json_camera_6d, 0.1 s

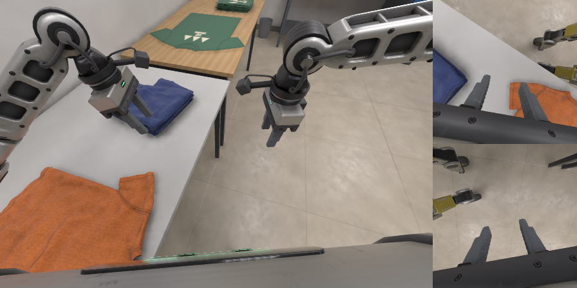R 137 -27 418, 0 58 82, -4 -82 58, 49. L -187 -61 417, 26 55 79, 4 82 -58, 50. Base. Head -4 55. Camera 1329, 0 -57 -82
{"right": {"position": [0.137, -0.027, 0.418], "rotation": [-0.999, 0.036, -0.025, -0.044, -0.816, 0.577], "gripper": 0.049}, "left": {"position": [-0.187, -0.061, 0.417], "rotation": [0.965, -0.179, -0.191, 0.037, 0.815, -0.578], "gripper": 0.050}, "base": [0.000, 0.000, 0.000], "head": [-0.069, 0.959]}

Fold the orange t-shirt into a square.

{"right": {"position": [0.137, -0.027, 0.418], "rotation": [-0.999, 0.036, -0.025, -0.044, -0.816, 0.577], "gripper": 0.049}, "left": {"position": [-0.188, -0.060, 0.417], "rotation": [0.965, -0.185, -0.186, 0.045, 0.815, -0.577], "gripper": 0.050}, "base": [0.000, 0.000, 0.058], "head": [-0.069, 0.957]}
